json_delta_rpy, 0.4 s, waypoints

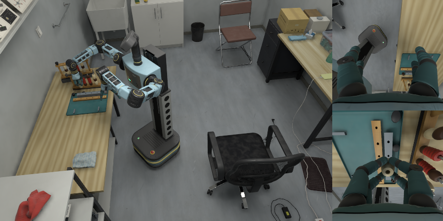R 395 -495 938, 0 0 -100, -59 -81 -1, 1, tips 19 -7 131, 19 10 130, -19 11 130, -19 -10 130. L 349 36 1126, 0 0 -100, 81 -59 0, 112, tips 19 66 131, 19 -66 131, -19 -66 131, -19 66 131. Base. Camera 784 1250 2262, -41 -54 -74, -76 65 -5

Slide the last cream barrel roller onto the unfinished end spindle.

{"right": {"position": {"x": -27.6, "y": -146.6, "z": 56.4}, "rotation": {"roll": -0.3, "pitch": 0.3, "yaw": 0.0}, "grip": 0.00, "thumb": {"thumb_x": -0.6, "thumb_y": 6.4, "thumb_z": -3.2}, "index": {"index_x": 0.0, "index_y": -10.6, "index_z": -4.9}, "middle": {"middle_x": 1.0, "middle_y": -11.0, "middle_z": -5.0}, "ring": {"ring_x": 0.0, "ring_y": 11.5, "ring_z": -5.2}}, "left": {"position": {"x": 0.0, "y": 0.1, "z": 0.0}}}
